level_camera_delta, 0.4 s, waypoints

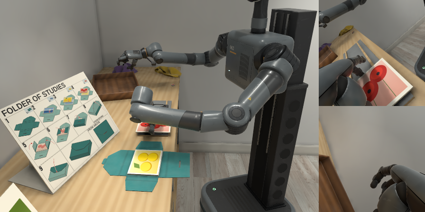R -232 433 1590, -68 71 20, -70 -55 -46, 35, tips 17 11 112, 27 81 113, 6 44 75, -13 40 67. L -37 567 1043, 1 100 3, -18 3 -98, 96, tips 17 -1 115, 33 -140 100, 6 -119 123, -22 -141 101. Base. Camera 585, -1 40 91, 100 3 0

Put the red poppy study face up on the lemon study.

R500500500500500500501t500500500i500500500m500500500r500500501 L500467465500473500499t500497500i500500500m500507502r500500500 B500500500
